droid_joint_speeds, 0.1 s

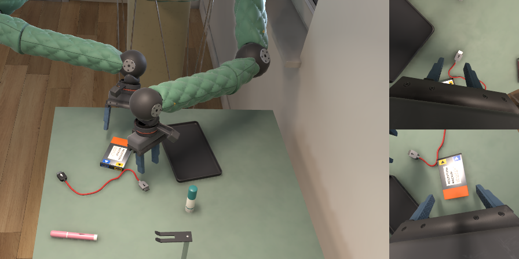R joints 45 53 -71 123 -150 87 91, 664 -246 866, 44 -16 -88, -40 -92 -3, 100. L joints 54 -1 -60 72 37 -101 94, 837 -193 885, 13 6 -99, 62 -79 3, 48. Torso joints 778. Camera 1766 -379 1909, -70 23 -68, 21 97 12

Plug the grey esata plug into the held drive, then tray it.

[-0.03, -0.02, -0.01, -0.04, -0.04, -0.04, 0.00, 0.09, 0.02, 0.00, -0.04, -0.01, -0.02, 0.00, -0.07, 0.56, 0.001]
